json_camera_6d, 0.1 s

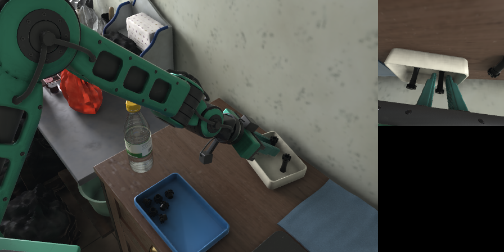R 215 55 933, 68 26 69, -42 -63 65, 25. Camera 720, 0 -72 -70
{"arm": {"position": [0.215, 0.055, 0.933], "rotation": [-0.604, 0.728, 0.324, -0.417, -0.635, 0.651], "gripper": 0.025}}

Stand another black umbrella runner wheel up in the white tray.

{"arm": {"position": [0.212, 0.054, 0.930], "rotation": [-0.604, 0.728, 0.323, -0.417, -0.635, 0.651], "gripper": 0.025}}
